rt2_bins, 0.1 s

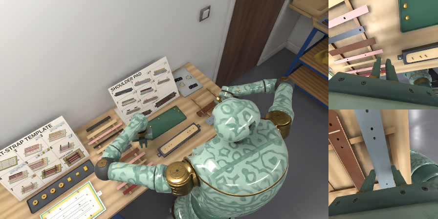R 393 -272 33, 0 0 -100, -99 -17 0, 45. L 392 268 98, -17 6 -98, -34 -94 0, 14. Base. Camera -149 390 1277, 50 -24 -84, -47 -88 -3

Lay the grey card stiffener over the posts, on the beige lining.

0 127 130 136 128 128 128 174 128 128 128 128 128 128 222 128 128 128
